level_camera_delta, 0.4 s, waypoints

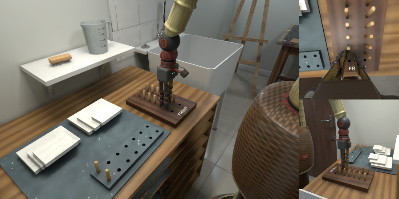R 75 494 710, 1 100 0, 62 0 78, 25. Base. Camera 1310, 0 56 83, 100 1 0

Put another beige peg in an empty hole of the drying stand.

R482455477500500500504 B500500500
